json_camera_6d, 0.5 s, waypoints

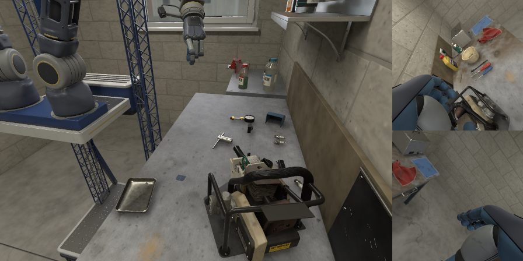R -576 -180 346, 2 86 52, -25 50 -83, 81, tips 13 -10 103, 18 89 104, 3 90 105, -11 90 102. L -15 -185 561, -1 88 48, -14 -48 87, 29, tips 13 -10 92, 13 -67 92, 5 -36 62, -8 -34 55. Camera 566, -2 -86 -51
{"right": {"position": [-0.576, -0.180, 0.346], "rotation": [0.969, 0.111, -0.222, -0.247, 0.504, -0.827], "gripper": 0.081, "thumb": [0.013, -0.010, 0.103], "index": [0.018, 0.089, 0.104], "middle": [0.003, 0.090, 0.105], "ring": [-0.011, 0.090, 0.102]}, "left": {"position": [-0.015, -0.185, 0.561], "rotation": [-0.990, 0.059, -0.130, -0.143, -0.479, 0.866], "gripper": 0.029, "thumb": [0.013, -0.010, 0.092], "index": [0.013, -0.067, 0.092], "middle": [0.005, -0.036, 0.062], "ring": [-0.008, -0.034, 0.055]}}

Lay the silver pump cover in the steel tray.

{"right": {"position": [-0.576, -0.181, 0.346], "rotation": [0.969, 0.111, -0.222, -0.247, 0.503, -0.828], "gripper": 0.081, "thumb": [0.013, -0.010, 0.103], "index": [0.018, 0.089, 0.104], "middle": [0.003, 0.090, 0.105], "ring": [-0.011, 0.090, 0.102]}, "left": {"position": [0.057, -0.121, 0.568], "rotation": [-0.755, 0.276, -0.594, -0.655, -0.334, 0.678], "gripper": 0.025, "thumb": [0.013, -0.013, 0.090], "index": [0.013, -0.066, 0.092], "middle": [0.005, -0.037, 0.062], "ring": [-0.008, -0.034, 0.056]}}
